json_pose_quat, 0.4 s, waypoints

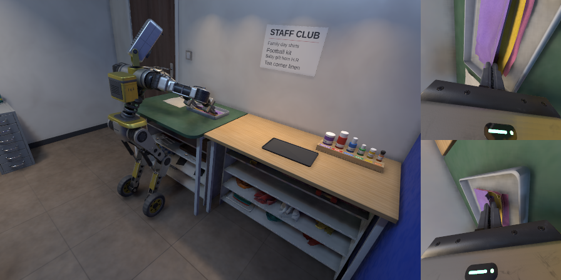R 497 -345 848, 72 -4 -69, -69 4 -72, 2. L 508 -137 847, 72 -4 -69, -69 4 -72, 2. Base. Camera -845 -1287 1451, 72 51 -47, 61 -79 6
{"right": {"position": [0.497, -0.345, 0.848], "rotation": [0.269, -0.632, 0.668, -0.285], "gripper": 0.002}, "left": {"position": [0.508, -0.137, 0.847], "rotation": [0.270, -0.631, 0.669, -0.285], "gripper": 0.002}, "base": [0.000, 0.000, 0.000]}

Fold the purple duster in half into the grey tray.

{"right": {"position": [0.493, -0.347, 0.853], "rotation": [0.266, -0.633, 0.670, -0.281], "gripper": 0.023}, "left": {"position": [0.504, -0.137, 0.852], "rotation": [0.266, -0.636, 0.668, -0.279], "gripper": 0.024}}
